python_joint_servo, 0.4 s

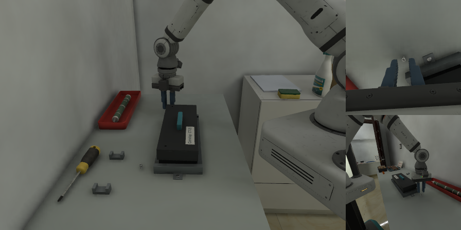R joints -37 42 99 0 39 -97, 506 336 41, -1 0 -100, -73 -69 0, 20. Torso joints 549. Base. Camera -323 661 422, 84 -35 -43, -39 -92 -2
arm.servo_j([-0.643, 0.740, 1.723, 0.008, 0.682, -1.688])
arm.gripper.move(0.020)
torso.move(0.549)
base.move(0.000, 0.000, 0.000)

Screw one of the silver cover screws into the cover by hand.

arm.servo_j([-0.645, 0.753, 1.727, 0.006, 0.664, -1.686])
